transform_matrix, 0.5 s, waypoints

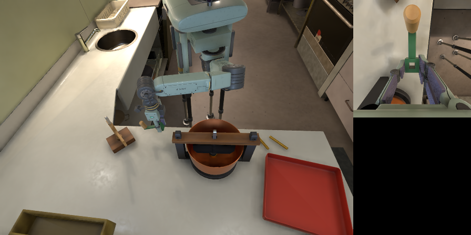R 565 -378 978, 0 3 -100, -95 32 1, 30. Base. Camera 1110 -326 1672, -63 4 -77, 21 97 -12
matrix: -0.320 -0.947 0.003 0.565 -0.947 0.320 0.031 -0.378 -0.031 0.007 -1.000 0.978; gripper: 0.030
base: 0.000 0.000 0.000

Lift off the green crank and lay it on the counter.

matrix: -0.321 -0.947 0.006 0.549 -0.946 0.321 0.045 -0.395 -0.045 0.009 -0.999 0.927; gripper: 0.019
